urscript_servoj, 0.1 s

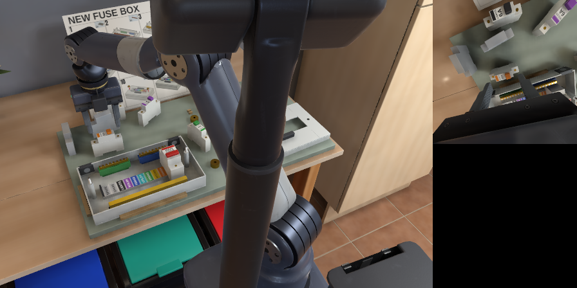R joints -29 41 64 0 75 28, 525 263 119, -1 -1 -100, 2 -100 1, 58. Torso joints 523. Camera -290 292 806, 66 -28 -70, -36 -93 3
servoj([-0.5140, 0.7231, 1.1159, -0.0026, 1.3120, 0.4908])
rq_move(119)
set_torso([0.523])

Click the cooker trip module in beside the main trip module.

servoj([-0.5143, 0.7233, 1.1233, -0.0005, 1.2918, 0.4696])
